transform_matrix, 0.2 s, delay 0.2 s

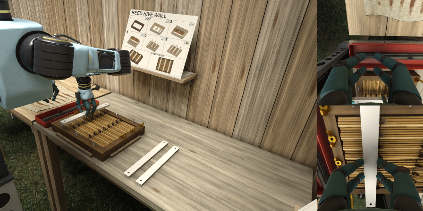R 377 86 91, 0 -1 -100, 2 -100 1, 23, tips 19 -19 130, 19 21 131, -19 21 131, -19 -19 130. L 295 300 125, -1 0 -100, 100 2 0, 16, tips 19 16 131, 19 -16 131, -19 -16 131, -19 16 131. Base. Camera -219 -768 633, 74 50 -44, 59 -81 7
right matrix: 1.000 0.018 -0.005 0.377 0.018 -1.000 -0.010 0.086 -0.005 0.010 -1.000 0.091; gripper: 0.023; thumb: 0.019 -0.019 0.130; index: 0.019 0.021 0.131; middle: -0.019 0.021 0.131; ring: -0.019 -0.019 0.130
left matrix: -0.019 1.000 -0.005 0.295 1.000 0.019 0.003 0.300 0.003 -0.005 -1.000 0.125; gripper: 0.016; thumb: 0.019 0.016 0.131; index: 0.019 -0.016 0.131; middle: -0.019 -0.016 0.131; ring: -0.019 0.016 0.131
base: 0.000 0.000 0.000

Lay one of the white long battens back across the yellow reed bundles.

right matrix: 1.000 0.009 0.001 0.378 0.009 -1.000 -0.001 0.093 0.001 0.001 -1.000 0.091; gripper: 0.009; thumb: 0.019 0.001 0.122; index: 0.019 -0.012 0.115; middle: -0.019 -0.010 0.115; ring: -0.019 0.011 0.115
left matrix: -0.020 1.000 -0.005 0.295 1.000 0.020 0.003 0.299 0.003 -0.005 -1.000 0.125; index: 0.019 -0.017 0.131
